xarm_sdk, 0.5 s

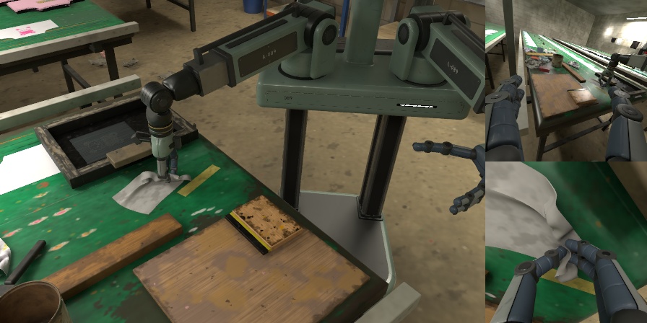R 378 -513 18, -2 0 -100, -100 -1 2, 0, tips 0 -7 145, 12 6 146, -12 7 146. L 568 94 239, 31 -95 -10, -93 -32 19, 126, tips 0 75 145, 12 -74 147, -12 -74 147. Camera 1244 -193 747, -79 -11 -60, -13 99 0
right.set_servo_cartesian([377.5, -513.5, 17.9, 179.0, -0.1, -89.5])
right.set_gripper_position(0)
right.move_thumb(0.0, -7.1, 144.7)
right.move_index(11.5, 6.5, 145.9)
right.move_middle(-11.5, 6.7, 145.6)
left.set_servo_cartesian([567.6, 94.5, 238.9, 117.7, -77.8, -9.1])
left.set_gripper_position(850)
left.move_thumb(0.0, 75.2, 145.4)
left.move_index(11.5, -74.1, 146.5)
left.move_middle(-11.5, -74.1, 146.5)

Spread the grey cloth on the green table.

right.set_servo_cartesian([376.7, -513.4, 20.9, 179.0, 0.2, -89.5])
right.set_gripper_position(315)
right.move_thumb(0.0, -32.1, 145.6)
right.move_index(11.5, 31.5, 146.9)
right.move_middle(-11.5, 32.2, 146.4)
left.set_servo_cartesian([567.6, 94.6, 239.1, 117.6, -77.8, -9.0])
